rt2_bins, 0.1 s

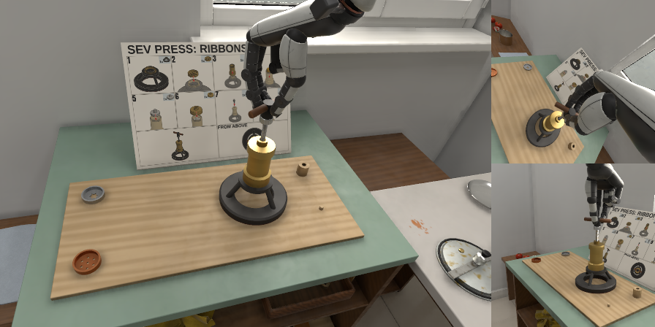R 762 -132 270, -1 0 -100, 95 32 -1, 13, tips 21 47 176, 33 81 178, 8 82 178, -14 61 80, -31 59 72. Camera 343 163 559, 64 -40 -65, -46 -88 10

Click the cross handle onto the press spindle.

0 128 128 128 128 128 128 255 127 117 133 129 132 130 128 134 131 128 128 128 128 128 128
